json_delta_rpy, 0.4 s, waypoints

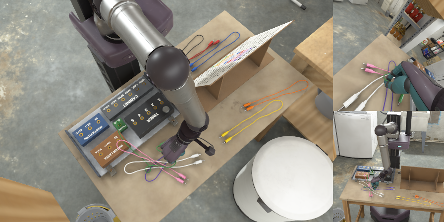R 456 -100 25, -1 0 -100, -2 -100 0, 0, tips 13 45 124, 19 53 126, 6 45 63, -11 43 56, -22 42 51. Base. Camera 677 -249 1149, -33 21 -92, 63 77 -5

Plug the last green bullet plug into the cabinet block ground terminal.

{"arm": {"position": {"x": 0.1, "y": 0.5, "z": -0.1}, "rotation": {"roll": 0.0, "pitch": 0.0, "yaw": 0.1}, "thumb": {"thumb_x": 4.1, "thumb_y": 13.8, "thumb_z": -5.3}, "index": {"index_x": 0.5, "index_y": -15.0, "index_z": -6.2}, "middle": {"middle_x": 0.0, "middle_y": -0.3, "middle_z": 0.6}, "ring": {"ring_x": -0.2, "ring_y": 0.3, "ring_z": -0.4}, "little": {"little_x": 0.7, "little_y": -0.7, "little_z": 0.2}}, "base": {"forward": -0.2, "left": -0.1, "turn_left": 0.0}}
